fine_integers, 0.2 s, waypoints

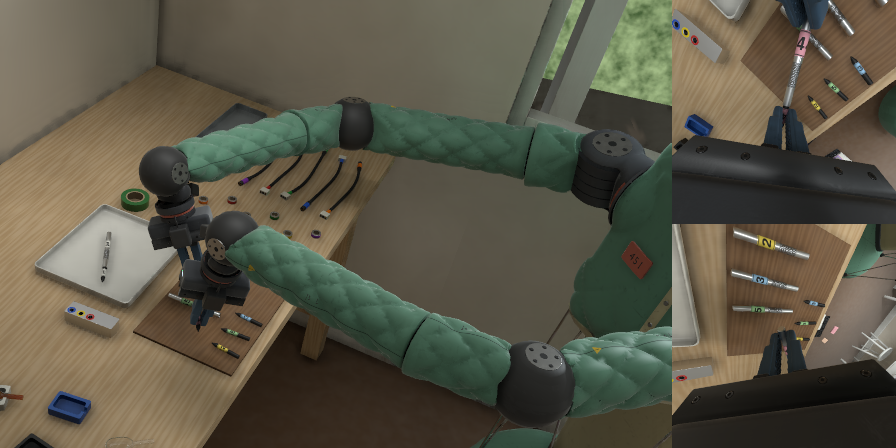R 883 -411 882, -23 34 -91, -88 32 34, 9. L 914 -304 878, 13 -17 -98, -93 32 -17, 7. Camera 1312 568 1852, -47 -65 -60, -87 46 19
88283,-41069,88189,17051,-25518,-6635,939,91411,-30436,87788,-18031,25437,-3279,665

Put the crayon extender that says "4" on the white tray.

88313,-40582,88175,17104,-25570,-6771,38,91505,-29783,87819,-18056,25509,-3401,0
